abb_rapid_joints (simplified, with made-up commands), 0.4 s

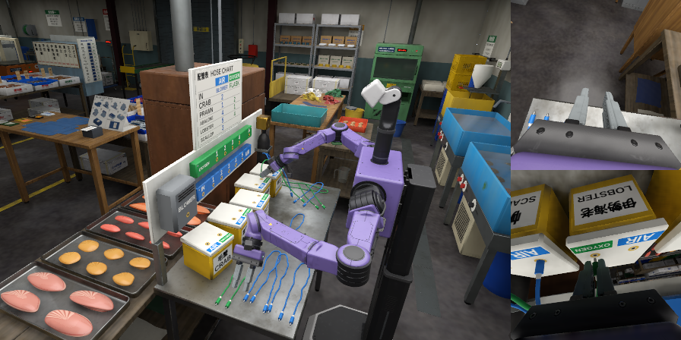R joints 103 52 70 112 30 69 -123, 612 -197 177, 70 0 -71, 1 100 1, 11. L joints 147 96 29 115 -88 -128 -26, 405 569 159, 0 64 -77, 100 0 0, 28. Torso joints 795. Base. Camera 103 1255 929, 32 -84 -43, -93 -37 3
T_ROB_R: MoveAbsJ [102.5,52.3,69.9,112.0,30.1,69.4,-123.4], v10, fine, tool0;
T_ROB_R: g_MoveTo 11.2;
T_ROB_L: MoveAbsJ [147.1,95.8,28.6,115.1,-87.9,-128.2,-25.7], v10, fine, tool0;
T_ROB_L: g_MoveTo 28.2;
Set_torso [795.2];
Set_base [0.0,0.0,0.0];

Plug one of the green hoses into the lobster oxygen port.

T_ROB_R: MoveAbsJ [101.4,51.8,69.3,111.4,28.9,68.2,-122.0], v30, fine, tool0;
T_ROB_R: g_MoveTo 0.0;
T_ROB_L: MoveAbsJ [147.1,95.4,28.4,114.9,-87.8,-127.8,-25.7], v10, fine, tool0;
